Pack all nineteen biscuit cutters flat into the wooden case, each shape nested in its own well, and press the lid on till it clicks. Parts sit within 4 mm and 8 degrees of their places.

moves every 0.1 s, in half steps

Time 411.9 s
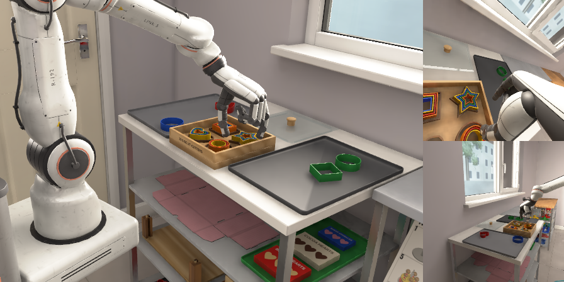C523 R525610539501600500600499490046t521520677i521613678m509561605r486557594l470556584e417513473

R608500486499516498500
R606500486499516496500
R606498484499516496500
R607498484501516496500
R610498485501516496500
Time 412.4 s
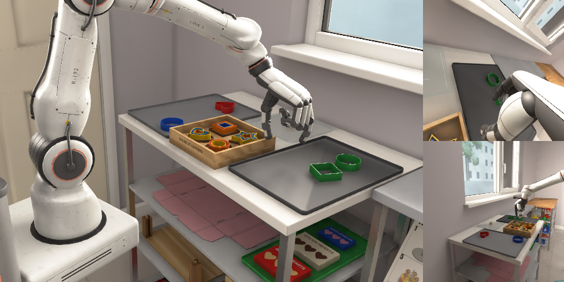C523 R554610535500600500597500476046t521520677i521612678m509561605r486557594l470556584e437515485

R610500485499516496500
R608498486499516496500
R604500485499514496500
R600510486499514496500
R592520488501514498500
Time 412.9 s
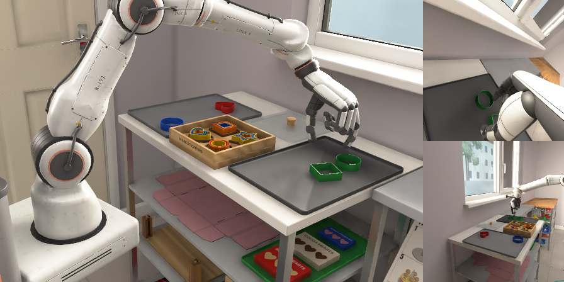C523 R583611531500600499593500462046t521520677i521612678m509561605r486557594l470556584e460526494

R568524490501510498500
R544522493499506496500
R522512496
hold
hold
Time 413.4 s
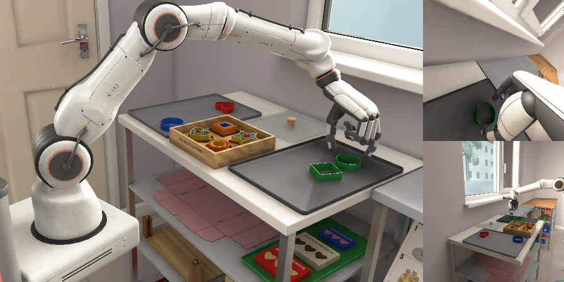C523 R595616529500600499590500457046t521520677i521612678m509561605r486557594l470556584e470533497

hold
hold
hold
hold
R496496501
hold
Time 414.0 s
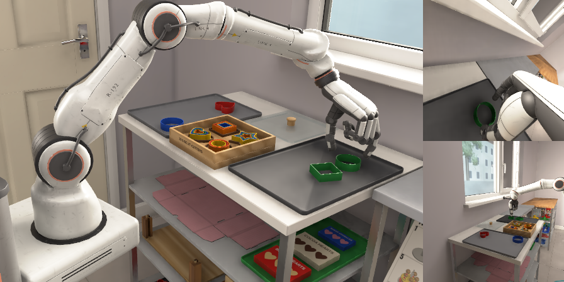C523 R595616530501600499590499457046t521520677i521612678m509561605r486557594l470556584e469533497

hold
hold
R499510496t500497500i500503500
R499520496501500498500
R499526496
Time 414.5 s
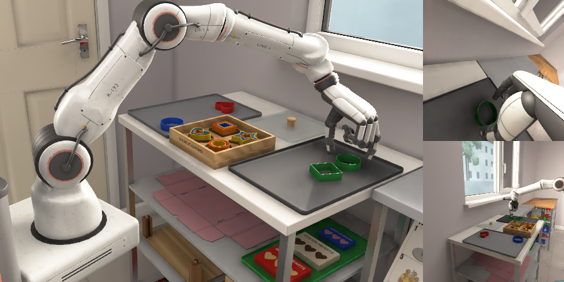C523 R595619529502600500590498457049t521517677i521615678m509561605r486557594l470556584e470533497

R498520499
R498516501
R498510501
R498504499
hold
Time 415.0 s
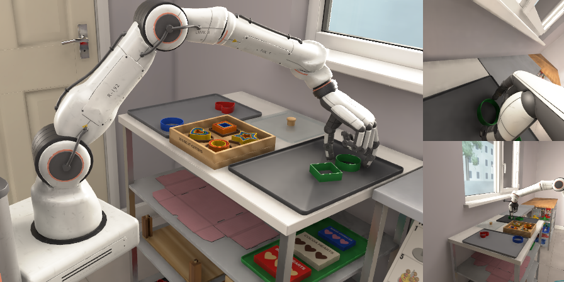C523 R595623529502600500590498457050t521517677i521615678m509561605r486557594l470556584e470534497

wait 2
Rt500504500i500498500
R498500501t500506500i500495500
hold
Rt500501500i500498500
Rt501505499i501494499m500500498r500500498l500500499
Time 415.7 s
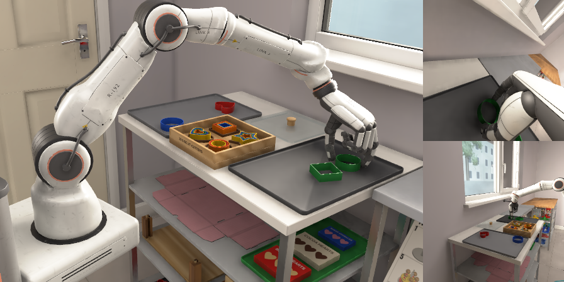C523 R595623530502600500590498457043t521522677i521611678m509561605r486557594l470556584e470534497

Rt500500499i500498500m500501500r499500500l500499500
Rt500504499i500494499m500500499r500500499l500500499
R499494498t500507499i500492499m500500496r500500496l501501496
R499482498i501493499
R498466499t501506500i501495500m500500495r500500496l501501496
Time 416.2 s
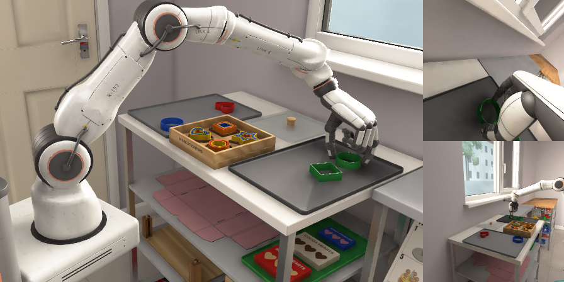C523 R595620529502600500590498457040t521523676i521608678m509562600r486557589l470557580e470533497

R498450499t500504500i500496500m500500496r500500496l500501497
R496444499t500503500i500497500m500500496r500501497l500501497
R480452503500498500500t500502500i500497500m500500498r500502498l500500499
R460464506500496500500i500498500m500500501r500501501l501499501
R432480508500494500500t500501500m500500503r499500502l501499503
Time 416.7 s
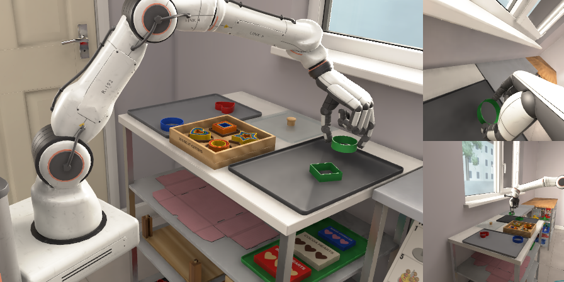C523 R589609530503600500591498459041t521523676i521609678m509562597r486558587l470557578e465529495

R409492510500492500500m500500504r499500503
R395498511500490500500i501498500m500500504r500500503l500499502
R392498512499490502500l500499502
R392498512499490504500i500499500m500500502r500500502
R392498514501490504500t500501500
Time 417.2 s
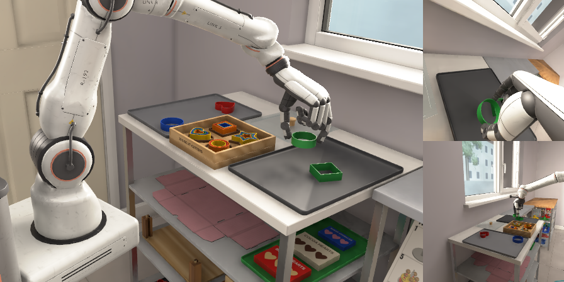C523 R561608534503600500595497468042t521522676i521609678m509562602r486558591l470556582e443518488

R390498513501490502500m500500501r500500501l501500501
R390498513499490502500m500500501r500500501
R390498513499488504500
R392500514499488504500m500500501l500500501
R392500512499490504500
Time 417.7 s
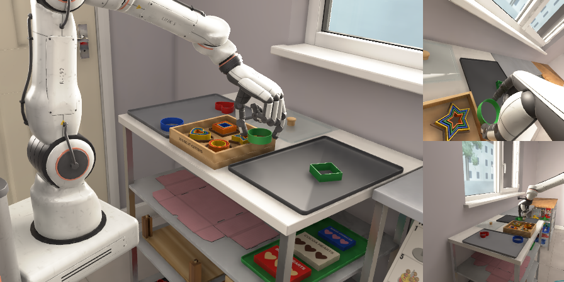C523 R531608538504600500597496478042t521522677i521609678m509562603r486558592l470555583e423513477

R393500512499490504500r500500501
R400500512501490504500
R410502512501492504500
R434510509499494504500
R456518506499494504500
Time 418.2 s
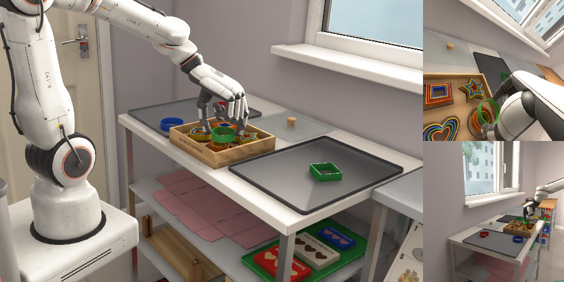C523 R507610541504600500599496485042t521522677i521609678m509562604r486558592l470555584e411513465

R478514502
hold
R500500500501500504500
hold
hold
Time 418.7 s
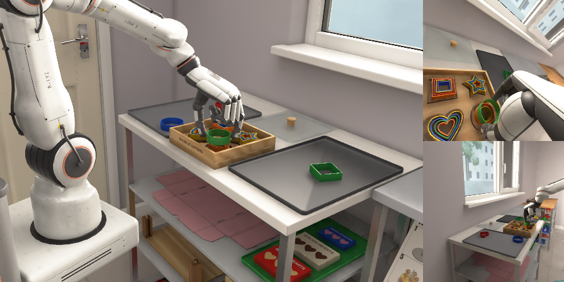C523 R505611541502600500599498486042t521522677i521609678m509562604r486558592l470555584e410513464

hold
hold
hold
R502500499
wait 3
R500502500
R500506500
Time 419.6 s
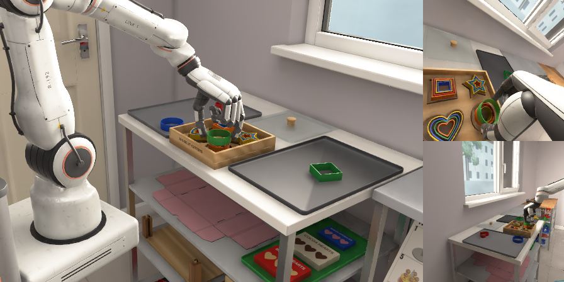C523 R506612541502600500599498486042t521522677i521609678m509562604r486558592l470555584e411513464

R500512500
R500516500
R499520498
R499522498
R499518498499500498500
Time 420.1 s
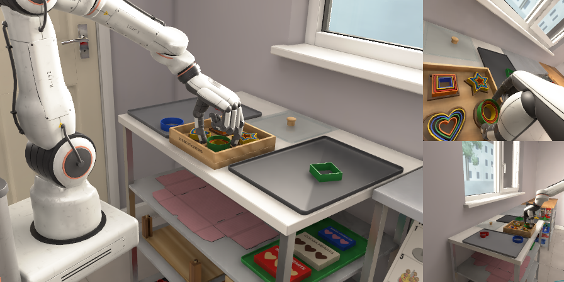C523 R506617541502600500599498486042t521522677i521609678m509562604r486558592l470555584e412513466

R500512500
R500506500
hold
R499500498
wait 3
Rt500501500i500499500
R500502500t499500500i500499500
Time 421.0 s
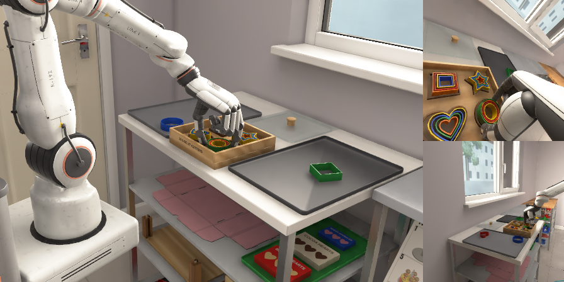C523 R506618541502600500599498486042t521522677i521609678m509562604r486558592l470555584e412513467

Rt500499500i500501500
Rt500498500i500502500
Rt500497500i500503500
R501498498t500497500i500504500
R501490498t500492500i500509500m500500501r500500501
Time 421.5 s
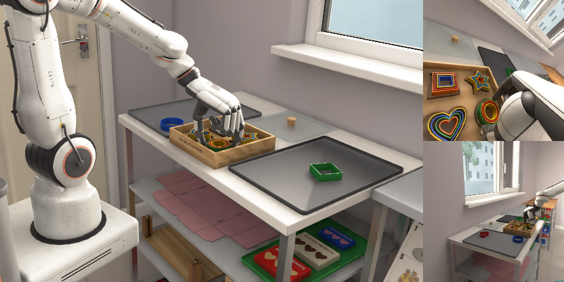C523 R506619541502600500599498486047t521519677i521613678m509562604r486558592l470555584e413513467

R500478500t500494500l500500501
R500466500m500500501
R498462501500498500500i500501500m500500501
R490468511500490500500t501500500
R482482526501482502500l501500500
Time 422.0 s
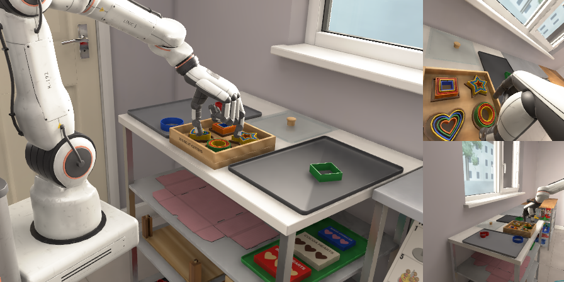C523 R504610543502600500600498491056t521513677i521619678m509562605r486558593l469555584e410513463

R468492544501468502500
R458498559500456500500
R452498567500450500500
R448500570501446502500
R448500570503446503500
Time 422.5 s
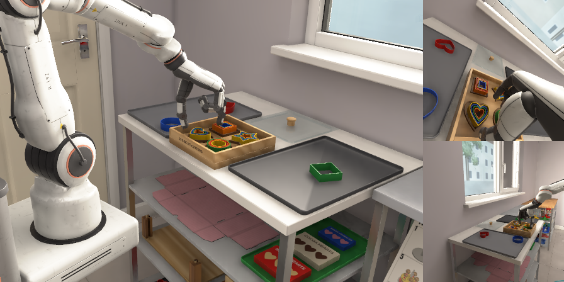C523 R492610560502600499594498535056t522514677i521619678m509562605r486558593l470555584e410514461

R448500570503446503500
R449498572502446501500
R449500572504446501500
R447500572505444503500
R450500569503446503500
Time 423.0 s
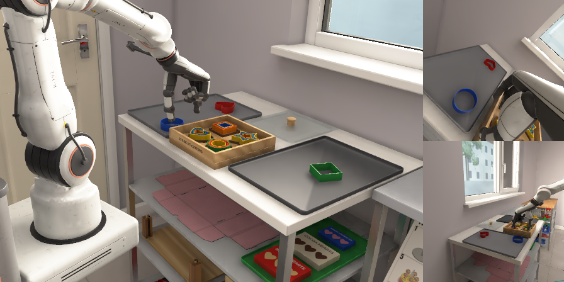C523 R478610580502600500564499577056t522514677i521619678m509562605r486558593l470555584e413513464

R452510567503450503500
R456520561505456505500
R467524546505464505500
R481524528505476503500
R490514511
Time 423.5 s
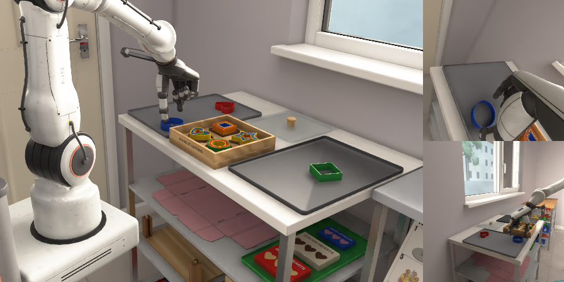C523 R469615593501600501535499594056t522514677i521619678m509562605r486558593l470555584e418513473

R497504503
hold
R501500498501500502500
hold
hold
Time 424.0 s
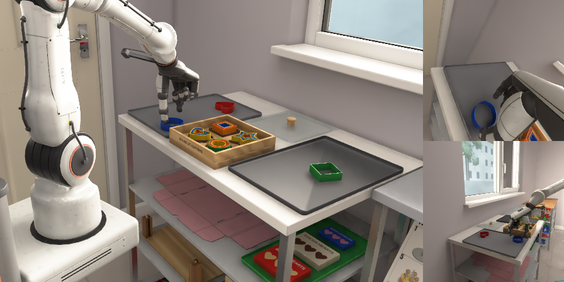C523 R468616593500600502535498594056t522514677i521619678m509562605r486558593l470555584e418513474

R499510498500498500500
R499522496
R499526496
R499522498
R500516500
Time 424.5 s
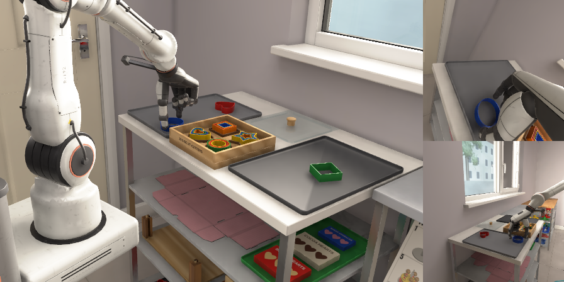C523 R468621593500600501534499594056t522514677i521619678m509562605r486558593l470555584e419513476

R499512498
hold
R499500498
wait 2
R499500498t500505500i501496500
hold
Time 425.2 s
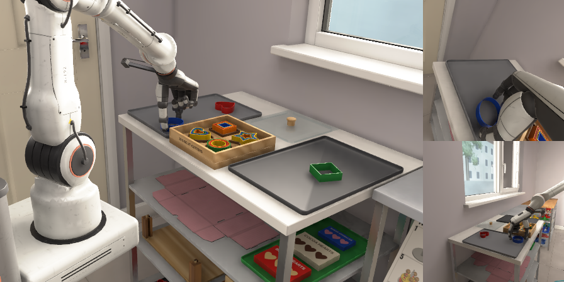C523 R468623592500600502534498594054t522514677i521618678m509562605r486558593l470555584e420513477

R500500500t500505500i500496500
R502500499t500502500
Rt500505500i500495500m500500498r500500498l500500498
Rt499500500i500499500m500501500r500499500l500500501
Rt500504500i501495500m500500499r500500499l500500499
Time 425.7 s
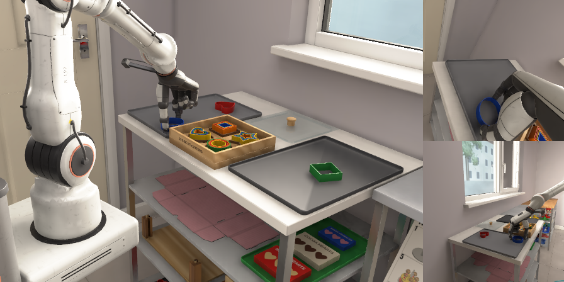C523 R468623593500600502534498594048t521519677i521614679m509562604r486557593l470555584e420513477

R499496498t500508499i500492499m500500496r500500496l501501497
R499484498i501492499
R499468498i500493499m500500495r500500496l501501496
R499452498t500506500i500495500m500500496r500500496l500501497
R503444497t501504500i500496500m500500496r500501496l500501497
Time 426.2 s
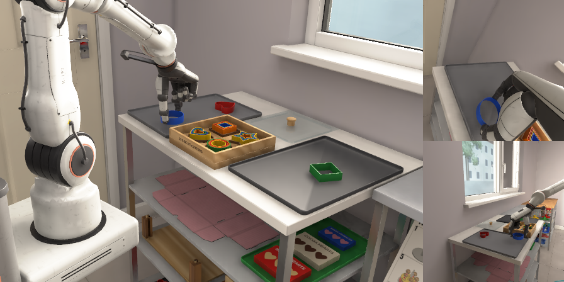C523 R468615592500600502534498594046t521520676i521613678m509562598r486557587l470557579e418513474

R513448486500498500500i500497500
R523462469500496500500t500502500m500501500r499501500l501500500
R538480447500494500500i500497500m500500502r499500502l500499502
R551494428498492501500t500502500i501498500m500500503r500500503l500499503
R559500418499490502500t500502500m500499504r500500503l500499503
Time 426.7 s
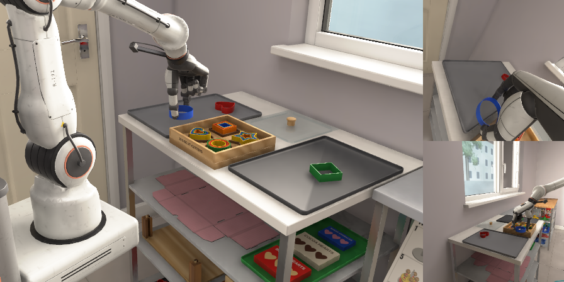C523 R478608579501600502529498596047t522519677i521614678m509562599r486558588l469557580e414513468

R562500413499490502500i500498500r500500503
R564500415498490501500m500500503r500500503l501499502
R564500413498490501500
R564500415498490501500r500500501
R564502413496490499500
